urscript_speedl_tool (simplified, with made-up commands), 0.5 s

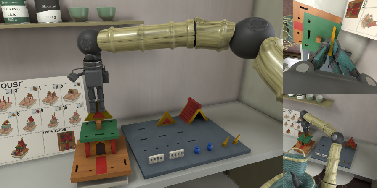R -165 317 695, 0 100 0, -19 0 98, 7. Camera 535, -1 36 93, 100 2 0

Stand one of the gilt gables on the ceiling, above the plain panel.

speedl(in_tool([0.000, 0.001, 0.022, 0.02, 0.01, 0.00]), a=5)
rq_move(255)
